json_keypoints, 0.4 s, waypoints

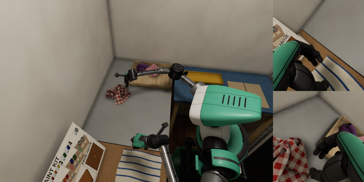R 679 -337 923, 15 2 -99, 27 -96 2, 27, tips 15 26 124, 23 68 125, 6 68 125, -10 40 66, -22 39 59. L 478 145 949, 0 0 -100, -94 34 0, 40, tips 14 -19 125, 23 -74 125, 6 -74 125, -10 -40 66, -21 -39 60. Base. Camera 415 575 1861, 14 -67 -73, -98 -20 0
{"right": {"points": [661.4, -339.9, 1042.1, 672.7, -314.8, 923.0, 685.6, -360.1, 924.0], "thumb": [15.1, 26.3, 124.1], "index": [23.3, 68.4, 125.2], "middle": [6.2, 68.4, 125.1], "ring": [-9.8, 40.4, 66.1], "little": [-21.5, 39.0, 59.5]}, "left": {"points": [477.7, 146.0, 1069.3, 449.9, 155.7, 949.2, 506.2, 135.2, 949.5], "thumb": [14.5, -19.2, 124.7], "index": [23.4, -74.0, 125.0], "middle": [6.1, -74.3, 125.4], "ring": [-9.8, -40.1, 66.0], "little": [-21.2, -38.9, 59.6]}, "base": [0.0, 0.0, 0.000]}

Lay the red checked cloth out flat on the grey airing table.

{"right": {"points": [701.6, -248.9, 982.6, 729.7, -231.8, 864.7, 722.1, -279.2, 865.8], "thumb": [14.9, 24.8, 124.3], "index": [24.0, 67.9, 125.5], "middle": [6.1, 69.0, 125.2], "ring": [-9.8, 40.5, 66.4], "little": [-21.3, 39.2, 59.6]}, "left": {"points": [477.6, 146.1, 1069.5, 449.7, 155.8, 949.3, 506.3, 135.2, 949.6], "thumb": [14.6, -19.0, 124.8], "index": [23.4, -74.1, 125.5], "middle": [6.1, -74.5, 125.5], "ring": [-9.9, -40.1, 66.1], "little": [-20.9, -38.9, 59.7]}, "base": [0.1, 0.0, 0.000]}
